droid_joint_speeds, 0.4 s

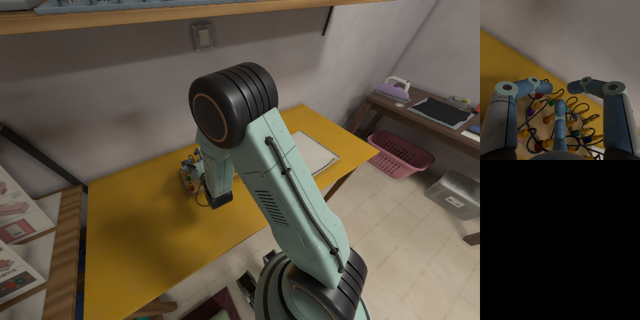R joints -14 29 137 17 -74 81, 537 67 196, 98 -5 -19, -3 -99 10, 26, tips 0 -21 133, 18 10 133, -18 11 132. Torso joints 266. Base. Head -34 49. Camera 39 167 713, 55 -37 -75, -56 -83 0

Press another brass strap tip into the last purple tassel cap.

[0.17, -0.87, 0.15, -0.46, 1.75, -0.84, 0.82, 0.000, 0.000, 0.000, 0.000, 0.000, 0.000, 0.000, 0.000, 0.000, 0.000, 0.000, 0.000, 0.000, 0.00, 0.00]
